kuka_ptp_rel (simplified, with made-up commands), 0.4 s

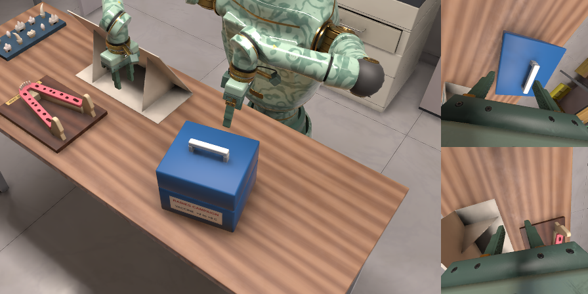R joints 126 47 -101 98 -113 112 -74, 538 -244 217, 4 0 -100, 100 -3 4, 42. L joints 132 38 -93 105 142 -111 30, 508 149 292, 20 -5 -98, 94 29 18, 80. Torso joints 219. Base. Camera 1260 687 1215, -52 -40 -75, -61 79 0

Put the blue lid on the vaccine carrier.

END
